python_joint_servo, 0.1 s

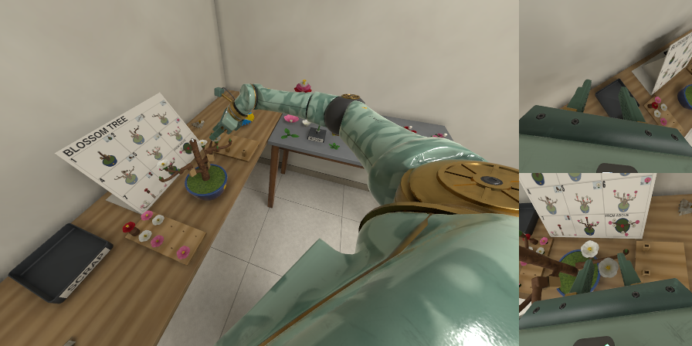R joints 82 47 -79 66 -86 52 -55, 684 -280 194, 50 52 -69, 72 -70 0, 43. L joints 68 69 -41 94 -123 73 -17, 614 429 341, 71 -19 -67, -26 -97 0, 50. Torso joints 298. Base. Head -40 48. Camera 142 -50 592, 51 -43 -75, -64 -77 0
right.servo_j([1.425, 0.823, -1.373, 1.155, -1.493, 0.915, -0.952])
right.gripper.move(0.043)
left.servo_j([1.181, 1.206, -0.718, 1.637, -2.152, 1.280, -0.291])
left.gripper.move(0.050)
torso.move(0.298)
base.move(0.000, 0.000, 0.000)
head.move(-0.699, 0.842)

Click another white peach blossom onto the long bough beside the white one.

right.servo_j([1.423, 0.820, -1.372, 1.149, -1.492, 0.915, -0.956])
right.gripper.move(0.003)
